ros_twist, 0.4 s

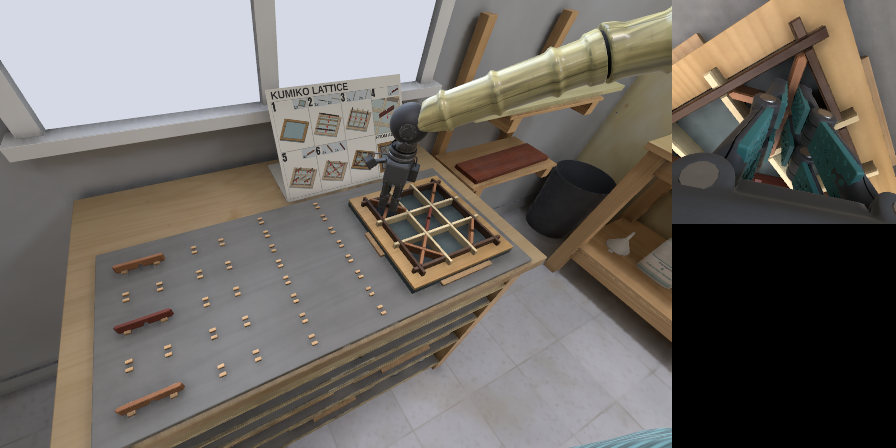R 683 -372 64, 0 0 -100, 61 -79 0, 7. Base. Camera 268 131 621, 54 -43 -72, -55 -83 8

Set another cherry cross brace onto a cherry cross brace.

twist: {linear: {x: -0.002, y: 0.002, z: -0.024}, angular: {x: 0.00, y: 0.00, z: 0.00}}
gripper: {position: 0.000}
cmd_vel: {linear: {x: 0.000, y: 0.000}, angular: {z: 0.000}}
